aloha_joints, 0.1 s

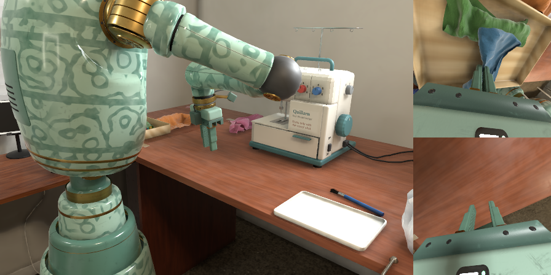R joints 71 40 -96 132 87 -109 136, 329 -134 83, 14 -2 -99, -11 -99 1, 30. L joints 47 104 -84 113 124 -48 -166, 255 465 75, 5 -34 -94, 16 -93 34, 4. Torso joints 317. Base. Camera -243 -908 416, 56 77 -31, 81 -59 0
[0.814, 1.823, -1.464, 1.977, 2.161, -0.837, -2.901, 0.03, 1.246, 0.690, -1.676, 2.313, 1.512, -1.896, 2.373, 0.28, 0.317, 0.000, 0.000, 0.000]

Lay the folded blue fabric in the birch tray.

[0.795, 1.819, -1.455, 1.977, 2.090, -0.824, -2.836, 0.04, 1.246, 0.690, -1.676, 2.312, 1.512, -1.896, 2.373, 0.28, 0.317, 0.000, 0.000, 0.000]
